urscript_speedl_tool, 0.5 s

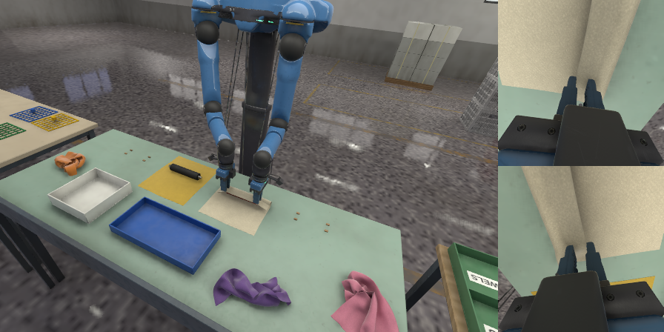R -55 767 889, 1 100 0, -43 0 -90, 18. L 98 768 816, 1 100 0, 43 0 90, 16. Base. Camera 824, 5 58 81, 100 -8 0

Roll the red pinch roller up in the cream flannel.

speedl(in_tool([0.000, 0.007, 0.001, -0.01, 0.00, 0.00]), a=5) # right
rq_move(190) # right
speedl(in_tool([0.001, -0.008, 0.000, 0.01, 0.00, 0.00]), a=5) # left
rq_move(190) # left
set_base([0.000, 0.000, 0.000])
